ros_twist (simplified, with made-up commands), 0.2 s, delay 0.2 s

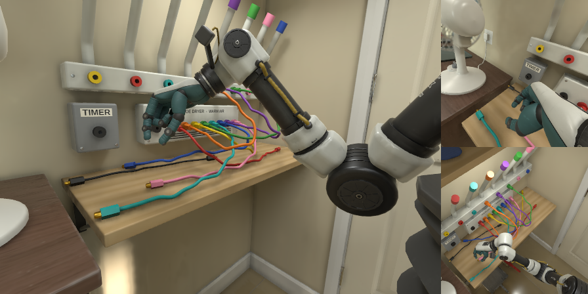R 547 -220 911, 15 41 -90, 99 -1 16, 12, tips 16 28 125, 15 67 126, 6 44 74, -10 40 66, -22 39 60. Base. Camera 258 113 979, 40 -90 -20, -91 -41 3

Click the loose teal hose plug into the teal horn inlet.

twist: {linear: {x: -0.001, y: 0.116, z: -0.096}, angular: {x: 0.47, y: 0.21, z: -0.45}}
gripper: {position: 0.012}
thumb: {thumb_x: 0.000, thumb_y: 0.000, thumb_z: 0.000}
index: {index_x: 0.000, index_y: 0.000, index_z: 0.000}
middle: {middle_x: 0.000, middle_y: 0.000, middle_z: 0.000}
ring: {ring_x: 0.000, ring_y: 0.000, ring_z: 0.000}
little: {little_x: 0.000, little_y: 0.000, little_z: 0.000}
cmd_vel: {linear: {x: 0.000, y: 0.000}, angular: {z: 0.00}}
